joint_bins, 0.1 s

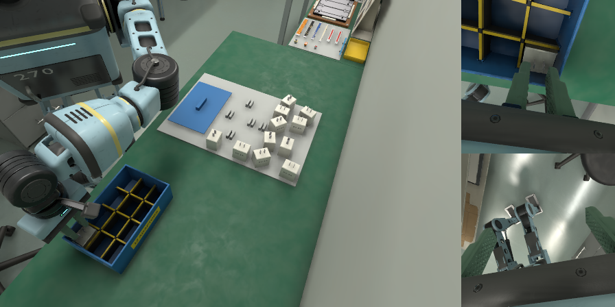R joints 152 75 -76 141 -51 109 -91, 280 -299 258, 0 0 -100, -26 -97 0, 110. L joints 122 1 -85 64 -94 93 102, 582 -31 90, 1 -1 -100, 63 -78 1, 20. Torso joints 312. Base. Camera 908 152 682, -51 29 -81, 43 90 5

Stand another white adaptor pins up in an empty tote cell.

128 128 128 128 128 128 128 255 131 136 131 139 131 133 131 63 128 128 128 128
